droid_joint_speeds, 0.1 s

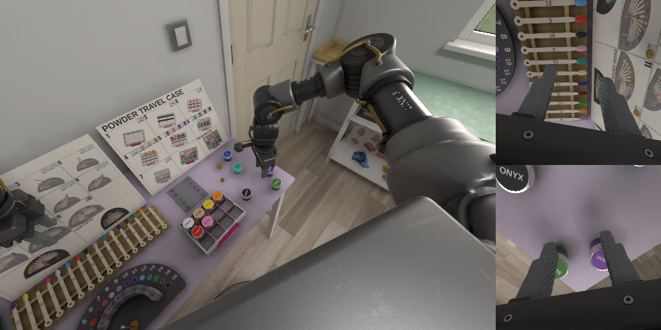R joints 94 32 -120 101 -62 -2 -107, 505 -258 80, 0 0 -100, 100 -9 0, 46. L joints 111 48 -123 111 -69 7 -111, 479 363 181, 0 0 -100, 99 16 0, 46. Torso joints 762. Base. Camera 119 -31 671, 57 -25 -78, -41 -91 0

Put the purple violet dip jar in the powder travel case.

[-0.08, 0.15, -0.10, -0.34, 0.14, 0.07, -0.58, 0.59, 0.01, 0.00, 0.00, 0.00, -0.01, 0.01, -0.01, 0.58, -0.006, 0.000, 0.000, 0.00]
